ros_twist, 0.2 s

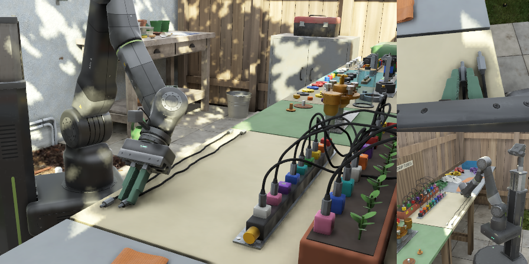R 65 -473 17, -56 -44 -71, -62 79 0, 12. Base. Camera -136 -1300 405, 38 88 -28, 92 -39 1

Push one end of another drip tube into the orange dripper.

twist: {linear: {x: 0.008, y: 0.003, z: 0.042}, angular: {x: -0.01, y: -0.04, z: -0.04}}
gripper: {position: 0.000}
cmd_vel: {linear: {x: 0.000, y: 0.000}, angular: {z: 0.00}}
